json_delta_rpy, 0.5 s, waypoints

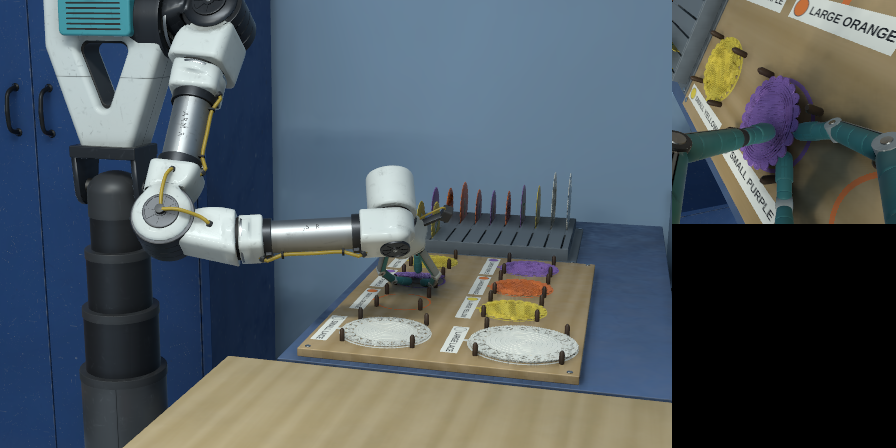R 134 -538 812, 75 0 -67, -67 0 -75, 19, tips 0 -15 200, 14 8 199, -14 8 199. Base. Camera -1578 -878 1300, 94 27 -22, 28 -96 0

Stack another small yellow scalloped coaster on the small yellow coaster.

{"arm": {"position": {"x": -25.5, "y": 0.6, "z": 6.0}, "thumb": {"thumb_x": 0.0, "thumb_y": 0.1, "thumb_z": 0.0}, "index": {"index_x": -0.2, "index_y": 0.0, "index_z": -0.8}, "middle": {"middle_x": -0.2, "middle_y": 0.2, "middle_z": -0.3}}}
